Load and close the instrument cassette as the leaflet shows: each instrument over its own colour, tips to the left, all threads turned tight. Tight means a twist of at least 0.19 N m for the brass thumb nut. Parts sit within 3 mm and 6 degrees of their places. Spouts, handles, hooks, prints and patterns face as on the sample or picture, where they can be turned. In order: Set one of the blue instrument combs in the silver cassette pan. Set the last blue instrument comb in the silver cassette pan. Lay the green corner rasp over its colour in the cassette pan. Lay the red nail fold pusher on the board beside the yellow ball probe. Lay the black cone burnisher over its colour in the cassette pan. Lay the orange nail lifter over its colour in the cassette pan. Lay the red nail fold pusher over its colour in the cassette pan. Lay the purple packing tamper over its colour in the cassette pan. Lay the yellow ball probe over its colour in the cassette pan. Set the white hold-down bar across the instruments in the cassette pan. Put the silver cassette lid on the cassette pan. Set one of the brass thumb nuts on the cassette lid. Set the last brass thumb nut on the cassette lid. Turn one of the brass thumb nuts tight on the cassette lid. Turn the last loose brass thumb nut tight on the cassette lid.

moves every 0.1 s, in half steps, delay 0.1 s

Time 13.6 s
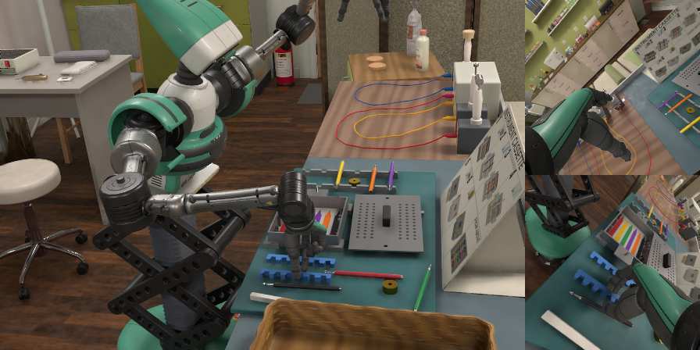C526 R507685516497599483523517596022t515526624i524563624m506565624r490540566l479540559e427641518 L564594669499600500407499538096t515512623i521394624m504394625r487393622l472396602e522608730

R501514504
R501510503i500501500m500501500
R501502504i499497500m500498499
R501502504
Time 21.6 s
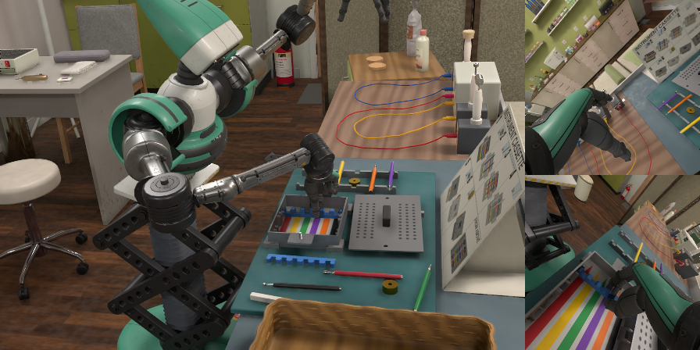C526 R521685577501600498512502599013t515534624i523563625m507561626r490543556l478541551e446645521 L564594669499600500407499538096t515512623i521394624m504394625r487393622l472396602e522608731

Rt500499500
Ri500499500r500499504l500499502
R500498500l501498505
R500486500i501498500r500498507l500499504
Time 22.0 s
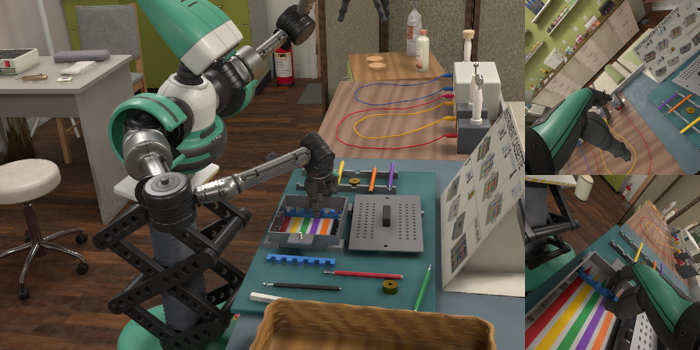C526 R521685577501600497512503599015t515532624i523563625m507562625r490542556l478541552e446644521 L564594669499600500407499538096t515512623i521394624m504394625r487393622l472396602e522608731

R499472497500502500500l500500503
R499456491502514501500l500500502
R497450484502530501500r500500502l501499502
R499456474503546499500r500500502l501499502e454476486
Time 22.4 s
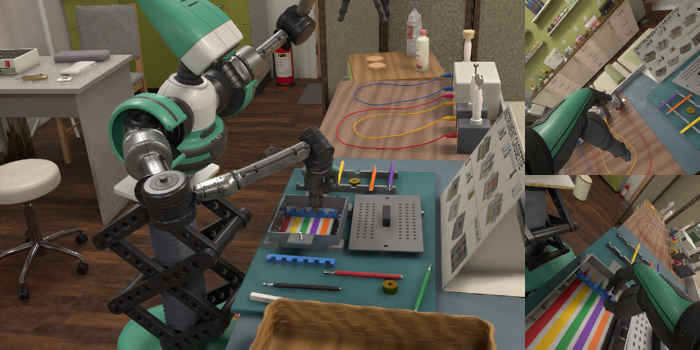C526 R521680577500600497515502599014t515532624i524561625m507562625r490540563l478540556e446643521 L564594669499600500407499538096t515512623i521394624m504394625r487393622l472396602e522608731

R497468467503558499500t500497500i500503500m500503500
R496480463503566497500t500494500i500506500m500506500r500500501l500500502
R496486463503570497500r500500501
R497490461503570497500
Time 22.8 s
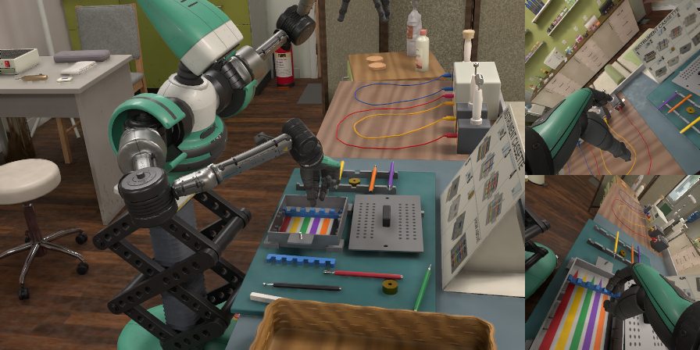C526 R521674571501600499551500586020t515529624i524564625m507564625r490540565l479539558e435639518 L564594669499600500407499538096t515512623i521394624m504394625r487393622l472396602e522608730

R497492461503570497500
R496496463501570496500
R496498463501570496500
R496498463501570496500
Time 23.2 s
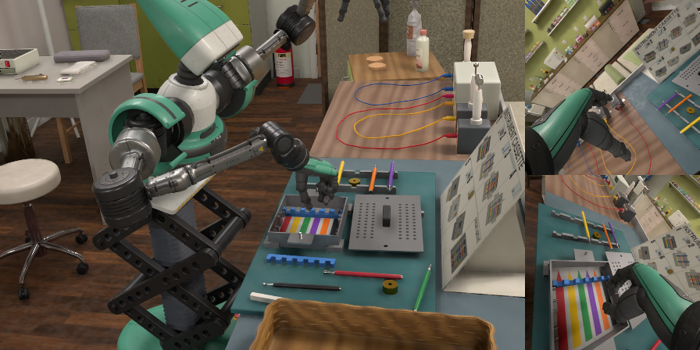C526 R520672563503600501585498552026t515526624i524567625m507568625r490540566l479539559e423638517 L564594669499600500407499538096t515512623i521394624m504394625r487393622l472396602e522608730

R496498463501570496500
R496498463499570496500
R496500463499572496500
R498500463499572496500e504492499
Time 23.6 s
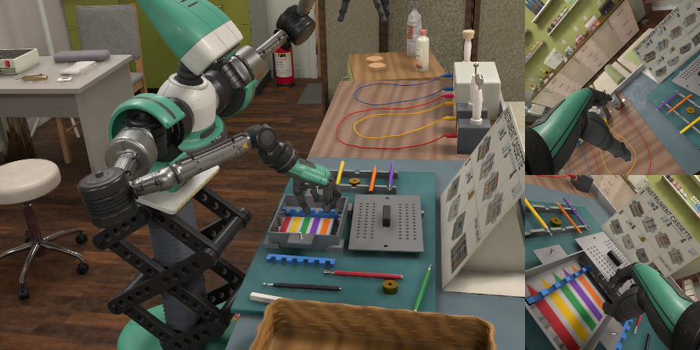C526 R520672555505600499600495506026t515526624i524567625m507568625r490540566l479539559e417637518 L564594669499600500407499538096t515512623i521394624m504394625r487393622l472396602e522608730

R498500463499570496500
R498498465498570495500
R496502464497570497500
R498500465497570497500
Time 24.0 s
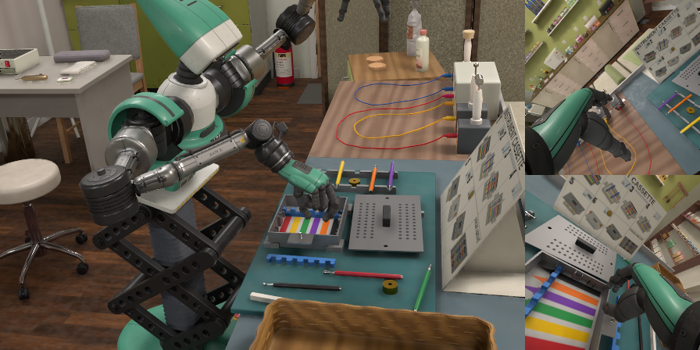C526 R519672548508600496591491459026t515526624i524567625m507568625r490540566l479539559e419636518 L564594669499600500407499538096t515512623i521394624m504394625r487393622l472396602e522608731

R498500465497570497500
R498502465496572499500
R498502465496572499500e566498505
R500504466496570501500e568496507
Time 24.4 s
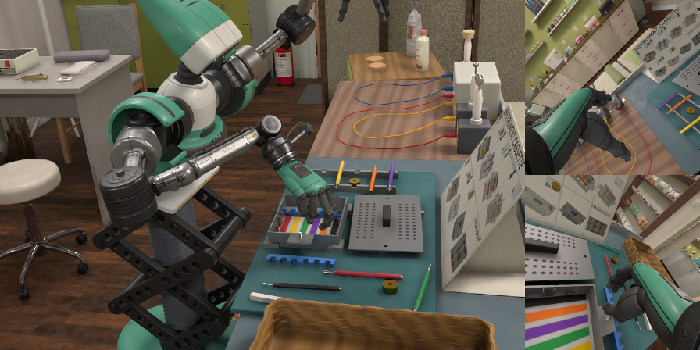C526 R519672540507599491560488421026t515526624i524567625m507568625r490540566l479539559e429638518 L564594669499600500407499538096t515512623i521394624m504394625r487393622l472396602e522608731

R500504466496570501500e566498511
R501506468496568501500e561478513
R498508470496566501500e555440518
R499514468496560501500e544428518
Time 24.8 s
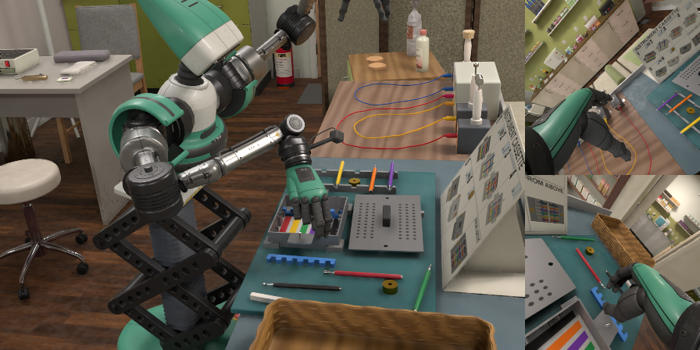C526 R519673533502599486517486402026t515526624i524567625m507568625r490540566l479539560e441636520 L564594669499600500407499538096t515512623i521394624m504394625r487393622l472396602e522608730

R499520468496556501500e543438522
R500526477497542501500e533468516
R498520487497526501500e522488510
R498514495e508498503
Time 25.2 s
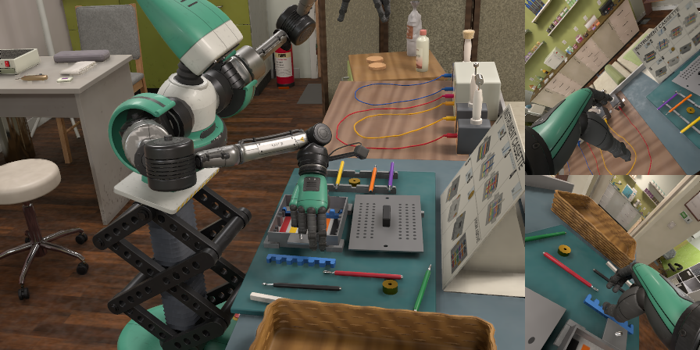C526 R518677527496599484480483404026t515526624i524567625m507568625r490540566l479539560e450624523 L564594669499600500407499538096t515512623i521394624m504394625r487393622l472396602e522608731

Re503490503
R500500500500500500500
hold
hold
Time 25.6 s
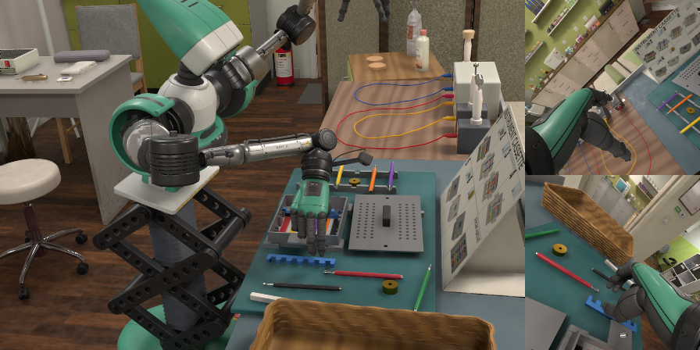C526 R518679527495599484475483405026t515526624i524567625m507568625r490540566l479539560e451623524 L564594669499600500407499538096t515512623i521394624m504394625r487393622l472396602e522608730

hold
hold
hold
R500508500
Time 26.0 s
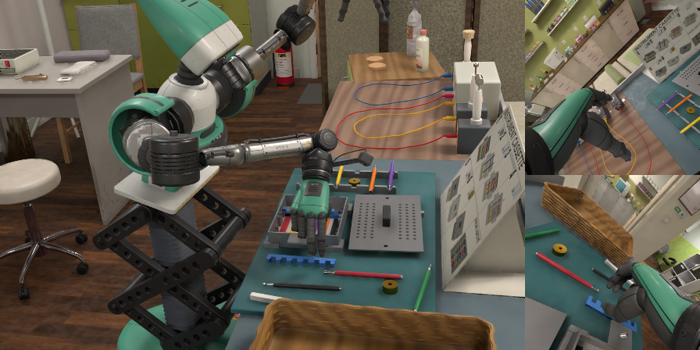C526 R518679527495599484475483405026t515526624i524567625m507568625r490540566l479539560e451623524 L564594669499600500407499538096t515512623i521394624m504394625r487393622l472396602e522608731

R500516500e500498500
R501524498e505492504
R503522499501498498500e505492504
R503518499
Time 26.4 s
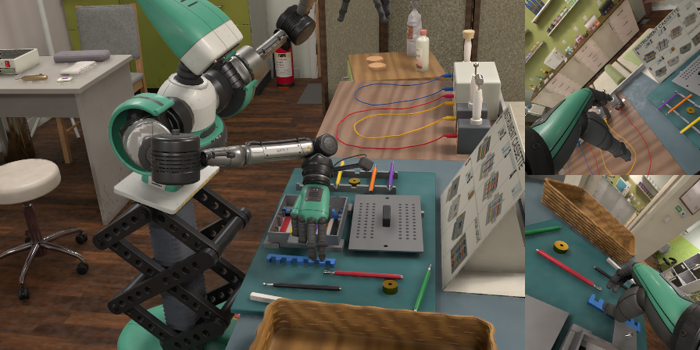C526 R518682526495599484475483405026t515526624i524567625m507568625r490540566l479539560e452623524 L564594669499600500407499538096t515512623i521394624m504394625r487393622l472396602e522608731

R500514500
R501508498
R498506499
R499506502
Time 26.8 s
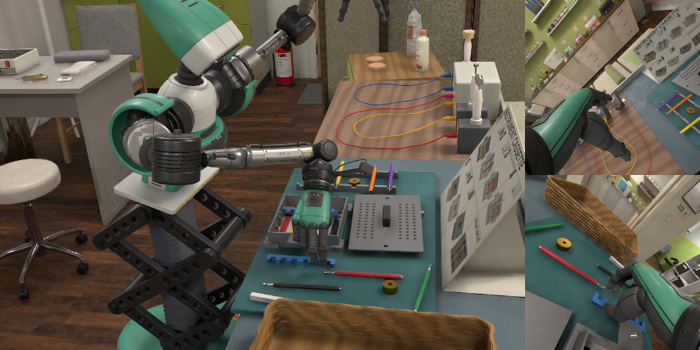C526 R519685526496599484476483404026t515526624i524567625m507568625r490540566l479539560e452623525 L564594669499600500407499538096t515512623i521394624m504394625r487393622l472396602e522608730

R499506502
R501506504
R501506504
R502506507
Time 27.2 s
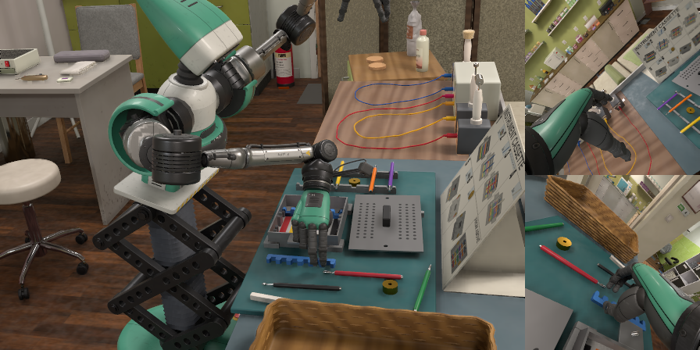C526 R519685527496599484476483404024t515528624i524567625m507568625r490540566l479539560e452623525 L564594669499600500407499538096t515512623i521394624m504394625r487393622l472396602e522608730

R502506507t500497501
R502506507
R501506504t500497501
R501506504
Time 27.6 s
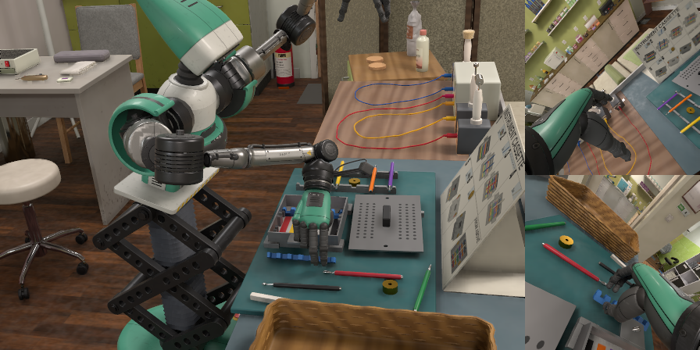C526 R519686528496599484476483404026t515526624i524567625m507568625r490540566l479539560e453623525 L564594669499600500407499538096t515512623i521394624m504394625r487393622l472396602e522608730

R501506504
R501506504
R500502506t500501499
hold
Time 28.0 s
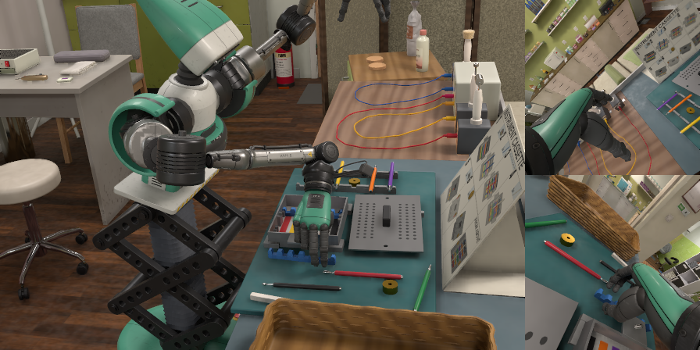C526 R519687529496599484476483404027t515525625i524567625m507568625r490540566l479539560e454624525 L564594669499600500407499538096t515512623i521394624m504394625r487393622l472396602e522608730

R501500504t500501500
R502500501
hold
hold
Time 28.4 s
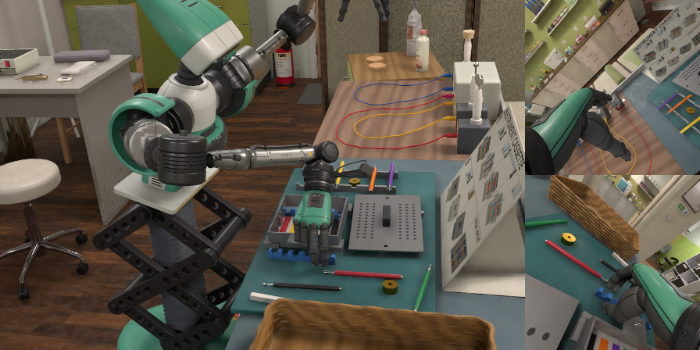C526 R520687530496599484476483404026t514526624i524567625m507568625r490540566l479539560e454624526 L564594669499600500407499538096t515512623i521394624m504394625r487393622l472396602e522608730

Rt501500500
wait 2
R496500501504502499500
R492500504511506498500
R490498505517508495500
R490496505517508493500t500503500i500498500m500497500
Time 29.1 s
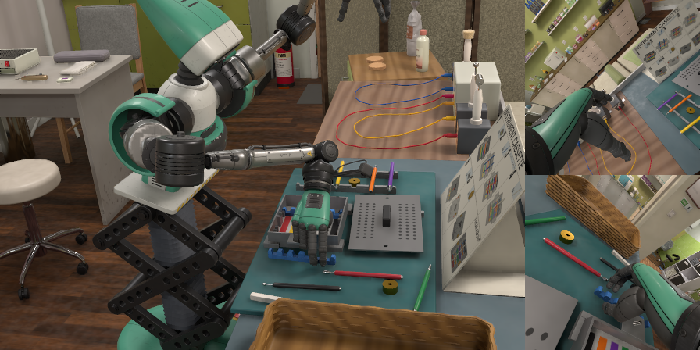C526 R519687530496599489473488404026t515526625i524567625m507568625r490540566l479539560e453624525 L564594669499600500407499538096t515512623i521394624m504394625r487393622l472396602e522608730

R490498503514506497500t500505500i500496500m500495500
R493502502509504499500t500505500
Rt500505500i500496500m500495500
Rt500505500i500496500m500495500
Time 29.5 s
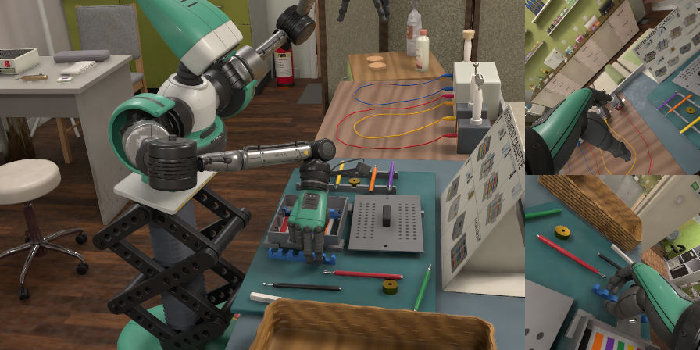C526 R517687531498600497469497405017t515531625i524564625m507563625r490540566l479539560e450625523 L564594669499600500407499538096t515512623i521394624m504394625r487393622l472396602e522608730

Rt500505500i500496500m500495500
Rt500505500i500496500m500495500
Rt500505500i500496500m500495500
Rt500500499i500495500m500500499
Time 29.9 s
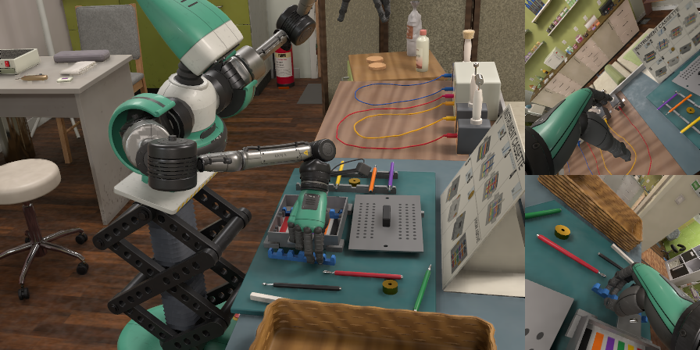C526 R517687531498600497469497405008t515535625i524559625m507558626r490540566l479539560e450625523 L564594669499600500407499538096t515512623i521394624m504394625r487393622l472396602e522608730

Rt500505498i499499499m499497498
R501498498t501512496i499497498m499495497r500500498l500500498
R499494496t501519494i498495498m499492497r500500497l501500497
R498482493t502519494i499493498m500492497
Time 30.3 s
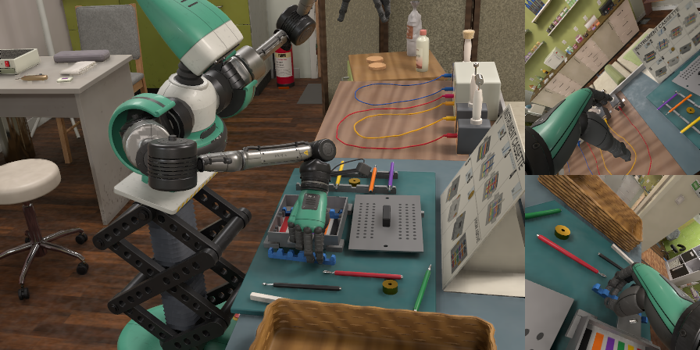C526 R517687531498600497470497405006t515537624i524558625m506557625r490540565l478539558e450625523 L564594669499600500407499538096t515512623i521394624m504394625r487393622l472396602e522608730

R497466490t501517494m500492497r500500497l501501497e486486497
R496450492501496498500t501516494i499492497m500491496r500500497e485468501
R494438498500486500500l500500498e478458503 Le500500500
R494438506500470500500r500500497l500500498e468464499
